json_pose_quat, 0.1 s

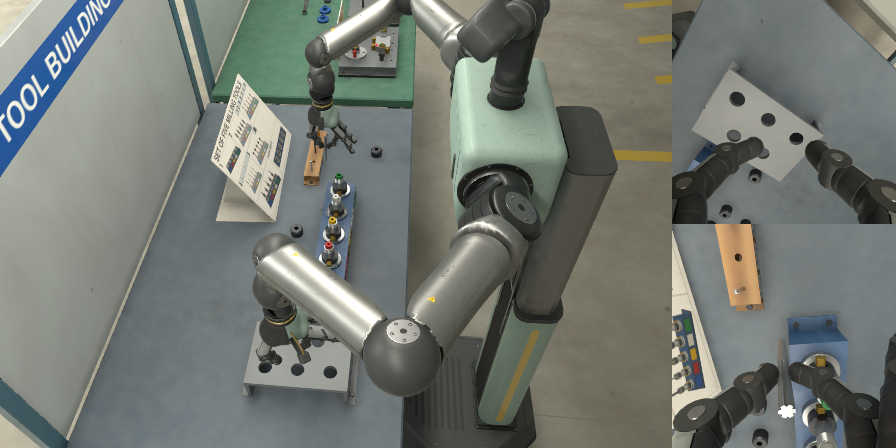R 465 -418 199, 1 0 -100, -100 2 -1, 6, tips 0 -13 145, 23 86 142, 0 11 147, -23 83 143. L 452 350 315, 1 0 -100, 85 52 1, 32, tips 0 26 145, 23 -103 129, 0 -24 146, -23 -102 129. Base. Camera 259 891 1346, 9 -65 -75, -99 -9 -5
{"right": {"position": [0.465, -0.418, 0.199], "rotation": [0.005, -0.699, 0.715, -0.004], "gripper": 0.006, "thumb": [0.000, -0.013, 0.145], "index": [0.023, 0.086, 0.142], "middle": [0.000, 0.011, 0.147], "ring": [-0.023, 0.083, 0.143]}, "left": {"position": [0.452, 0.350, 0.315], "rotation": [0.004, 0.489, 0.872, 0.001], "gripper": 0.032, "thumb": [0.000, 0.026, 0.145], "index": [0.023, -0.103, 0.129], "middle": [0.000, -0.024, 0.146], "ring": [-0.023, -0.102, 0.129]}, "base": [0.000, 0.000, 0.000]}

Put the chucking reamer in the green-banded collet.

{"right": {"position": [0.443, -0.381, 0.227], "rotation": [0.004, -0.699, 0.715, 0.000], "gripper": 0.000, "thumb": [0.000, -0.007, 0.142], "index": [0.023, 0.090, 0.139], "middle": [0.000, 0.002, 0.143], "ring": [-0.023, 0.084, 0.142]}, "left": {"position": [0.452, 0.349, 0.315], "rotation": [0.005, 0.489, 0.872, 0.001], "index": [0.023, -0.103, 0.128]}}
